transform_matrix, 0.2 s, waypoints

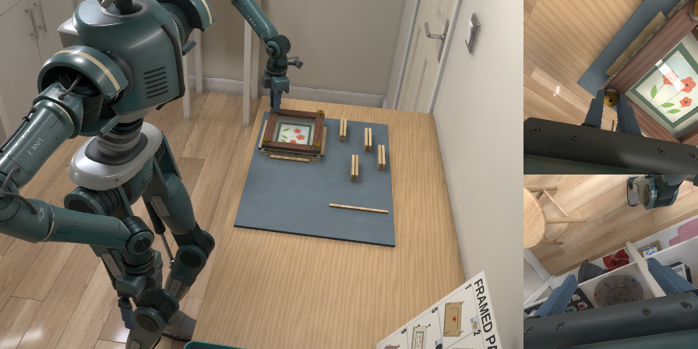R 222 -352 16, 0 -1 -100, 1 100 -1, 110. L 241 488 66, 1 0 -100, 65 -76 1, 20. Base. Camera 702 -1020 1003, -25 75 -61, 94 34 4
right matrix: -1.000 0.008 0.000 0.222 0.008 1.000 -0.007 -0.352 0.000 -0.007 -1.000 0.016; gripper: 0.110
left matrix: 0.763 0.647 0.005 0.241 0.647 -0.763 -0.003 0.488 0.002 0.006 -1.000 0.066; gripper: 0.020
base: 0.000 0.000 0.000

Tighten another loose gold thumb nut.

right matrix: -1.000 0.000 0.000 0.222 0.000 1.000 0.000 -0.353 0.000 0.000 -1.000 0.016
left matrix: 0.983 -0.181 0.010 0.240 -0.181 -0.983 0.003 0.488 0.009 -0.005 -1.000 0.067; gripper: 0.010
